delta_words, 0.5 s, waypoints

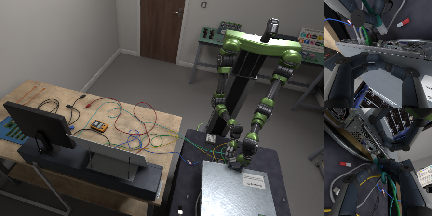R 584 1183 700, -45 28 -85, -51 -86 -1, 3, tips 0 -8 144, 12 8 144, -12 16 146. L 569 1168 619, -54 83 -11, 78 45 -44, 0, tips 0 3 127, 12 -4 127, -12 -4 130. Base. Camera 2107, 6 70 71, 100 -8 0

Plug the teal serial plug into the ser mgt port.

R right 1 down 6 near 13 cw 1 close 3t500515493i500479488m500500500 L down 9 away 1 tipaway 0 open 1t500491493i500509498m500509494 B500500500
